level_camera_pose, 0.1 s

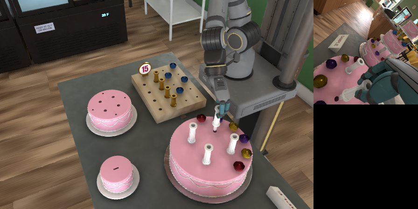R 184 604 577, 0 100 1, 12 1 -99, 10, tips 12 27 105, 20 48 105, 5 52 105. Base. Camera 1571, -1 70 71, 100 2 0
R546651394500600501512501401010t500500500i500500500m500500500 B500500500

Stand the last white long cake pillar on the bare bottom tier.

R546651394500600501512501401000t500509497i499496499m500495498
